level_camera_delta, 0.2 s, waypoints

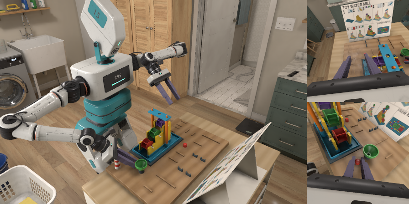R -116 787 771, 70 70 8, 12 0 -99, 21. L 90 588 1018, 52 70 -48, -69 1 -73, 52. Camera 832, -2 51 86, 100 3 0

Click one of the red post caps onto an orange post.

R502489501500500500490 L505510492500507500490
